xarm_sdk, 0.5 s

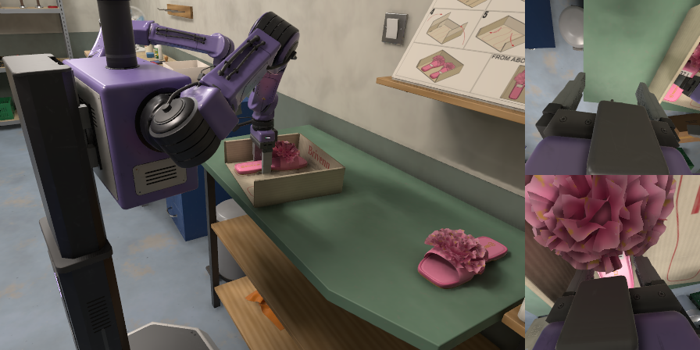R 462 59 838, -1 0 -100, -28 -96 1, 72. L 494 287 966, 17 -3 -98, -18 -98 0, 94. Base. Camera -194 -826 1335, 54 72 -44, 81 -59 2
right.set_servo_cartesian([462.2, 58.8, 838.0, 179.7, 0.2, -16.3])
right.set_gripper_position(649)
left.set_servo_cartesian([494.4, 287.1, 966.5, 180.0, -10.0, -10.3])
left.set_gripper_position(850)
base.move(0.0, 0.0, 0.0)

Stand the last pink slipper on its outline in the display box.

right.set_servo_cartesian([461.6, 58.9, 856.0, 179.7, 0.3, -16.3])
right.set_gripper_position(830)
left.set_servo_cartesian([494.3, 287.1, 966.4, 180.0, -10.0, -10.3])
base.move(-0.1, 0.0, 0.0)
